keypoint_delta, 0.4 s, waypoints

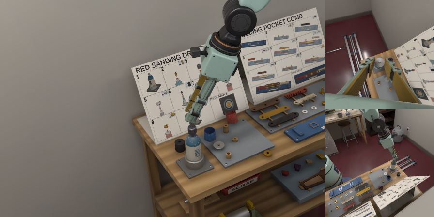R 19 767 1044, -42 91 1, 4 0 100, 38. Camera 994, -6 58 81, 100 10 0

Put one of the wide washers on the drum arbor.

R500511500501500505501500496
